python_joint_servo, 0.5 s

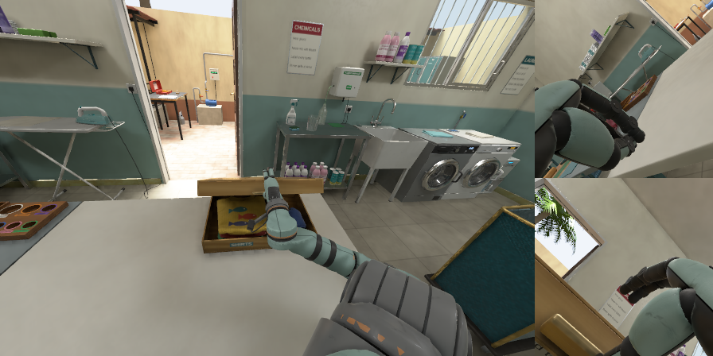R joints -7 47 3 136 -23 -79 96, 422 -463 1090, 70 -59 -40, 31 -26 92, 74, tips 13 -7 104, 18 80 106, 3 79 106. L joints -9 61 -25 138 -11 -48 85, 384 249 914, 56 -10 -82, -81 15 -57, 0, tips 11 -41 100, 21 -40 103, 3 -39 104. Torso joints 277. Base. Head -49 29. Camera 99 -68 1427, 53 -66 -53, -75 -66 7
right.servo_j([-0.130, 0.827, 0.052, 2.366, -0.394, -1.382, 1.675])
right.gripper.move(0.074)
right.move_thumb(0.013, -0.007, 0.104)
right.move_index(0.018, 0.080, 0.106)
right.move_middle(0.003, 0.079, 0.106)
left.servo_j([-0.162, 1.065, -0.443, 2.413, -0.186, -0.845, 1.487])
left.gripper.move(0.000)
left.move_thumb(0.011, -0.041, 0.100)
left.move_index(0.021, -0.040, 0.103)
left.move_middle(0.003, -0.039, 0.104)
torso.move(0.277)
base.move(0.000, 0.000, 0.000)
head.move(-0.852, 0.498)

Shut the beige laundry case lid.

right.servo_j([-0.143, 0.814, 0.038, 2.360, -0.434, -1.371, 1.694])
right.gripper.move(0.069)
right.move_thumb(0.013, -0.001, 0.105)
right.move_middle(0.003, 0.081, 0.106)
left.move_thumb(0.006, -0.037, 0.101)
left.move_middle(0.002, -0.040, 0.105)
head.move(-0.849, 0.499)
